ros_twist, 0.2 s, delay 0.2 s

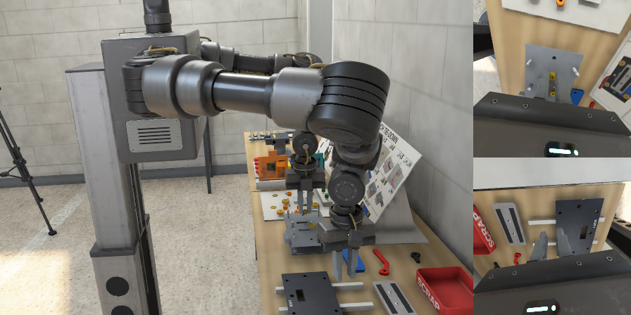R 438 -279 95, 0 0 -100, -98 -19 0, 19. L 409 76 79, -1 0 -100, 100 -4 -1, 13. Base. Camera 232 -1069 637, -1 95 -32, 100 -1 -6

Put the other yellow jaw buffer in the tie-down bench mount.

right_twist: {linear: {x: 0.000, y: 0.000, z: 0.000}, angular: {x: 0.00, y: 0.00, z: 0.00}}
right_gripper: {position: 0.019}
left_twist: {linear: {x: 0.001, y: -0.012, z: -0.023}, angular: {x: 0.00, y: 0.00, z: 0.00}}
left_gripper: {position: 0.000}
cmd_vel: {linear: {x: 0.000, y: 0.000}, angular: {z: 0.00}}
